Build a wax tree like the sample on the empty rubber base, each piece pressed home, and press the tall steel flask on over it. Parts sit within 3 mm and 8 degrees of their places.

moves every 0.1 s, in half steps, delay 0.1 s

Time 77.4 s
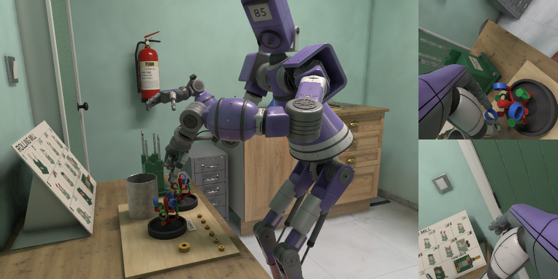C513 R448538581476549416403484518096t515488623i521606624m504606625r487607622e526580609 L470582476468592477528486405012t516472625i515436626m507455563r489457556e560534447

L492474506510496470500t499501500m500502506r500501505
L489482513511496467500t499499500m500500506
L486492518511496467500m500500503r500501505
L485498521510496470500m500500502r501501504
L489500518507496475500m499500502r501502504
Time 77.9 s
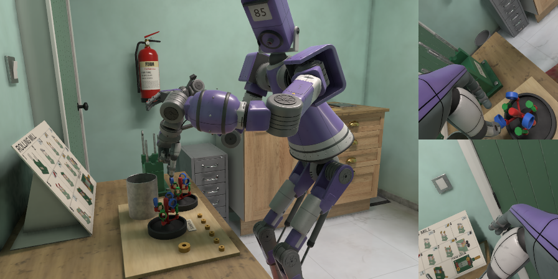C513 R448538581476549416403484518096t515488623i521606624m504606625r487607622e526580609 L468577478494599485528487405015t515474625i515433626m507455569r489458561e547532453

L494502512505498484500r500501503
L496506505m500500502r500501502
L498510501m500500502
L499514498m500500502
L499516498t500499499m500500502
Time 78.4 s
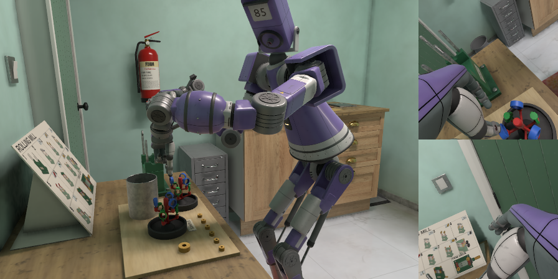C513 R448538581476549416403484518096t515488623i521606624m504606625r487607622e526580609 L467578481506599489528488405014t515474625i515432626m506456571r490460566e540531458

L502520499m500500502
L502520499
hold
L500518497502500499500
hold
